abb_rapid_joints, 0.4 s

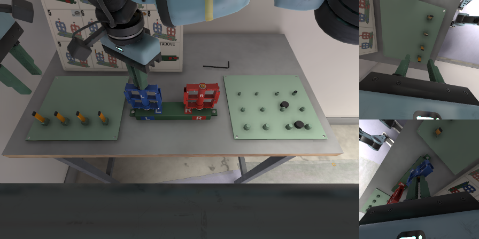R joints 135 -4 -100 78 -71 83 -67, 470 93 132, -2 0 -100, 56 83 -1, 7. L joints 130 64 -89 115 -81 99 -39, 448 324 165, 0 1 -100, -100 0 0, 45. Torso joints 382. Base. Head 0 60. Camera 190 0 441, 50 0 -87, 0 -100 0
T_ROB_R: MoveAbsJ [134.5,-3.8,-100.5,77.8,-71.0,82.9,-67.2], vmax, fine, tool0;
T_ROB_R: g_MoveTo 7.4;
T_ROB_L: MoveAbsJ [130.4,64.4,-88.5,114.9,-80.7,99.4,-38.6], vmax, fine, tool0;
T_ROB_L: g_MoveTo 44.9;
Set_torso [382.0];
Set_base [0.0,0.0,0.0];
Set_head [0.1,60.1];

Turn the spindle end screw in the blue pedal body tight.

T_ROB_R: MoveAbsJ [136.9,-4.3,-103.5,78.1,-68.0,80.2,-23.8], vmax, fine, tool0;
T_ROB_R: g_MoveTo 0.1;
T_ROB_L: MoveAbsJ [130.4,64.3,-88.5,114.8,-80.7,99.4,-38.6], vmax, fine, tool0;
Set_head [0.2,60.0];
